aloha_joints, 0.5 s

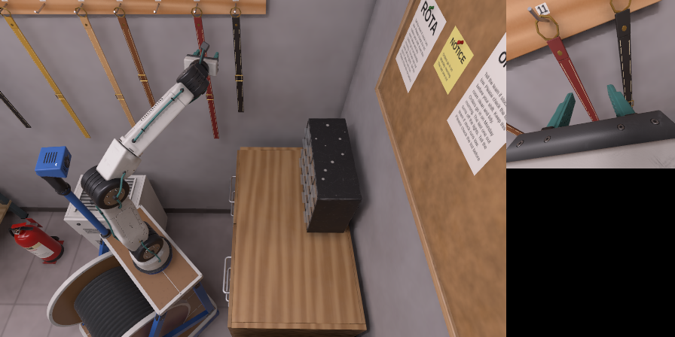R joints -2 -4 75 52 50 -45, 805 122 577, 74 63 -23, 63 -77 -9, 60. Camera 218 -735 1300, 39 41 -82, 72 -70 -1
[-0.031, -0.070, 1.314, 0.912, 0.868, -0.791, 0.55]

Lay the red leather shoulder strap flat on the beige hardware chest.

[-0.083, -0.056, 1.287, 1.181, 0.768, -1.056, 0.55]
